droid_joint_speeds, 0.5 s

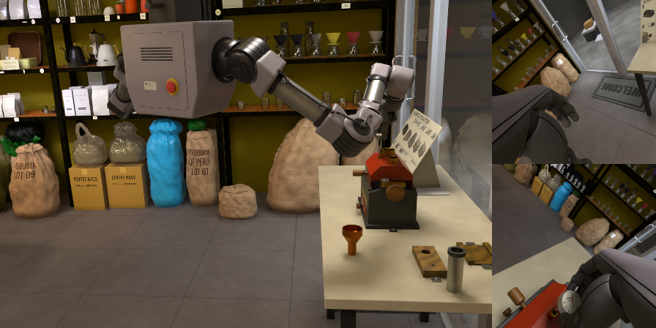R joints 21 46 103 70 -88 -28, 517 -416 285, 0 0 -100, 72 69 0, 28, tips 16 24 124, 22 67 125, 5 67 125, -12 43 55, -28 40 50. L joints 30 50 125 52 -105 27, 490 410 432, 0 0 -100, -100 0 0, 55, tips 15 -12 124, 24 -82 125, 5 -82 125, -11 -40 66, -27 -38 59. Torso joints 548. Base. Camera -1054 -1010 662, 77 57 -27, 59 -81 -5

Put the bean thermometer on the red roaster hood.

[-0.05, -0.03, 0.00, -0.05, 0.06, -0.01, 0.86, 0.000, 0.000, 0.000, 0.000, 0.000, 0.000, 0.000, 0.000, 0.000, 0.000, 0.000, 0.000, 0.000, 0.000, 0.000, 0.00, 0.00, 0.00, 0.00, 0.00, 0.00, 0.42, 0.000, 0.000, 0.000, 0.000, 0.000, 0.000, 0.000, 0.000, 0.000, 0.000, 0.000, 0.000, 0.000, 0.000, 0.000, 0.000, 0.000, 0.000, 0.000]
